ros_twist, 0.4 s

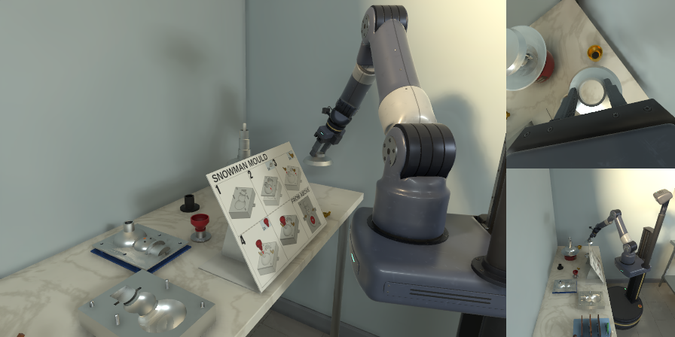R 262 -565 185, 41 -34 -85, -64 -77 0, 51. Base. Camera 256 715 504, 19 -94 -29, -98 -20 0

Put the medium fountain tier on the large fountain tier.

twist: {linear: {x: 0.165, y: 0.036, z: 0.165}, angular: {x: 0.00, y: 0.01, z: 0.11}}
gripper: {position: 0.042}
cmd_vel: {linear: {x: 0.000, y: 0.000}, angular: {z: 0.000}}
